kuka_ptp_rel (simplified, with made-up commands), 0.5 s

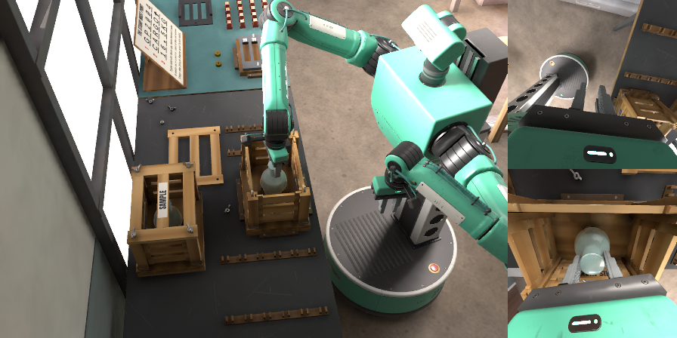R joints 119 18 -116 99 -65 72 75, 556 -29 163, 1 -1 -100, -8 -100 1, 43. L joints 132 71 -100 135 120 -101 -39, 353 299 271, 1 0 -100, 96 -26 1, 24. Torso joints 542. Base. Camera 980 956 1472, -21 -60 -77, -93 36 -2

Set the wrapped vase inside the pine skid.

R: PTP_REL {A1 -0.65, A2 -0.15, A3 -0.37, A4 0.09, A5 -0.62, A6 -0.64, A7 0.25}
R: GRIP(32.7)
L: PTP_REL {A1 -0.05, A2 -0.03, A3 -0.03, A4 -0.07, A5 -0.04, A6 0.01, A7 -0.06}
